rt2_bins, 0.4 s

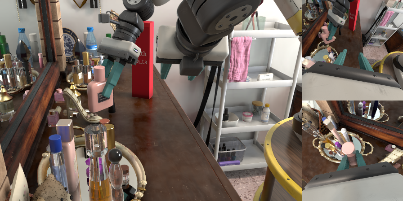R 679 -277 1028, 45 36 -82, 63 -77 0, 25. L 527 -91 1130, -7 -78 -62, -99 14 -6, 45. Camera 689 438 1305, -18 -90 -40, -98 19 1

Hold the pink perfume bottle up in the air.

0 62 105 133 128 128 157 255 144 54 131 154 127 94 150
